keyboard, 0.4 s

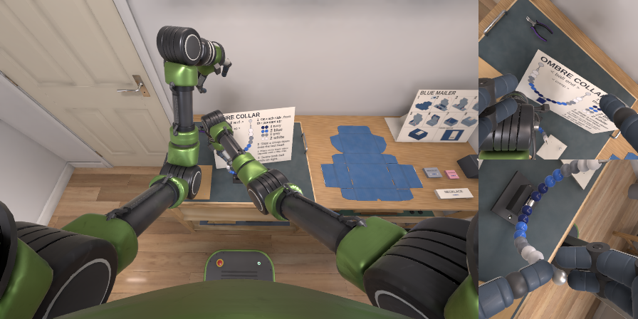R -45 787 434, 41 81 -41, 57 -58 -57, 6, tips 0 -13 129, 12 7 128, -12 14 131. L -89 441 564, -7 91 41, 82 -18 55, 72, tips 0 45 145, 12 -43 147, -12 -44 146. Base. Camera 1769, 0 87 50, 100 0 0

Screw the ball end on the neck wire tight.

R> a2 w5 q37 z6 thumb 0 -1 1 index 0 4 1 L> x1
